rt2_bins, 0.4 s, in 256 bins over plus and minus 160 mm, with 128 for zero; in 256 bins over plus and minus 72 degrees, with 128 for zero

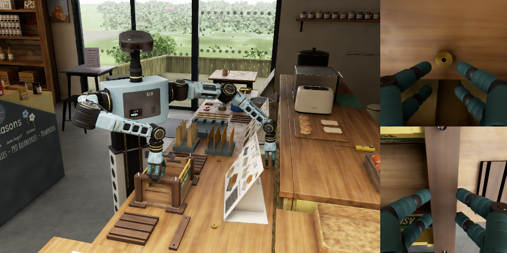R 356 -46 935, 1 -2 -100, 69 -72 2, 27, tips 18 -22 129, 19 22 130, -19 22 130, -19 -21 130. L 354 677 821, 6 6 -100, -69 72 0, 31, tips 19 24 131, 19 -23 131, -19 -24 131, -19 24 131. Base. Camera 1567 -613 1676, -80 49 -35, 52 85 0

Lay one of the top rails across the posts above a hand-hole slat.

0 128 128 128 128 128 128 172 128 111 133 128 153 137 128 153 137 128 103 138 128 128 128 128 128 128 186 128 128 128 128 128 128 128 128 128 128 128 128 128 128 128
